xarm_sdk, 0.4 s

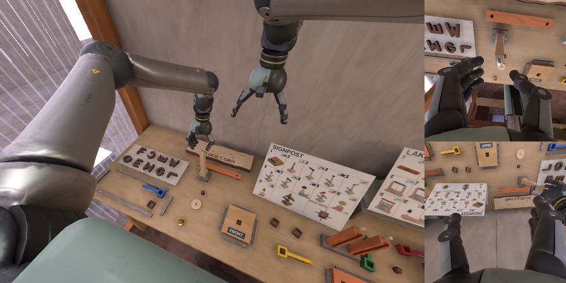R 559 49 533, 0 0 -100, 0 100 0, 126, tips 0 -75 145, 23 74 147, 0 74 147, -23 74 147. L 577 271 274, -14 5 -99, 1 -100 -5, 47, tips 0 36 145, 23 -29 147, 0 -29 147, -23 -29 147. Base. Camera 131 32 834, 64 26 -73, 37 -93 0
right.set_servo_cartesian([558.6, 48.6, 532.9, -179.8, -0.1, -180.0])
right.set_gripper_position(850)
right.move_thumb(0.0, -75.3, 145.1)
right.move_index(23.0, 73.6, 146.7)
right.move_middle(0.0, 73.6, 146.7)
right.move_ring(-23.0, 73.6, 146.7)
left.set_servo_cartesian([577.4, 271.4, 274.3, -177.2, 8.0, 1.1])
left.set_gripper_position(320)
left.move_thumb(0.0, 36.0, 145.3)
left.move_index(23.0, -29.1, 146.9)
left.move_middle(0.0, -29.1, 146.9)
left.move_ring(-23.0, -29.1, 146.9)
base.move(0.0, 0.0, 0.0)

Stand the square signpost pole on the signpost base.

right.set_servo_cartesian([558.7, 48.0, 533.0, -179.9, 0.0, -180.0])
left.set_servo_cartesian([577.4, 270.9, 274.4, -177.2, 8.0, 1.1])
left.set_gripper_position(272)
left.move_thumb(0.0, 31.9, 145.2)
left.move_index(23.0, -26.0, 146.3)
left.move_middle(0.0, -26.0, 146.3)
left.move_ring(-23.0, -26.0, 146.3)
base.move(0.2, 0.2, 0.0)
